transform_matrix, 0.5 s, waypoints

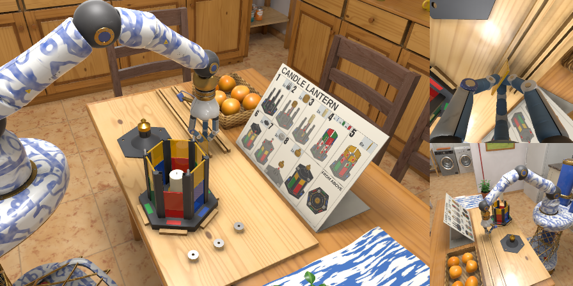R 572 -218 67, 0 0 -100, 91 -42 0, 0, tips 0 -11 146, 6 3 146, -5 4 146. Base. Camera -147 -806 763, 63 48 -61, 62 -78 3
matrix: 0.415 0.910 -0.003 0.572 0.910 -0.415 0.004 -0.218 0.003 -0.005 -1.000 0.067; gripper: 0.000; thumb: 0.000 -0.011 0.146; index: 0.006 0.003 0.146; middle: -0.005 0.004 0.146
base: 0.000 0.000 0.000

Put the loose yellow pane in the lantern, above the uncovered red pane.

matrix: 0.815 0.579 0.028 0.516 0.579 -0.815 -0.027 -0.244 0.007 0.039 -0.999 0.207; gripper: 0.036; thumb: 0.000 0.017 0.128; index: -0.026 -0.015 0.115; middle: 0.026 -0.015 0.115
